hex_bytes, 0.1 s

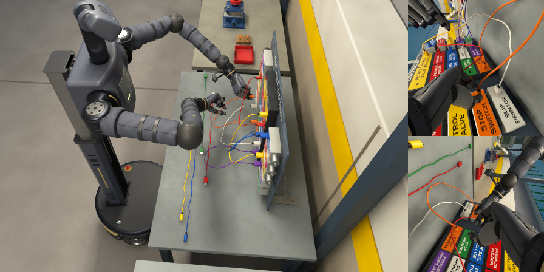R 94 1078 1017, 82 57 -7, 8 0 100, 10, tips 15 29 124, 15 65 125, 7 43 74, -10 40 66, -21 39 60. L 235 1119 1156, 82 57 -7, 9 0 100, 2, tips 15 -34 124, 16 -58 126, 7 -44 64, -10 -41 58, -21 -40 52. Base. Camera 1260, 0 78 62, 100 0 0

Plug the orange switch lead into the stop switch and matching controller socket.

800800800800800800E65800800800800800800800800800800800800800800800800800800800800800FFF800800800800800800800800800800800800800800800800800800
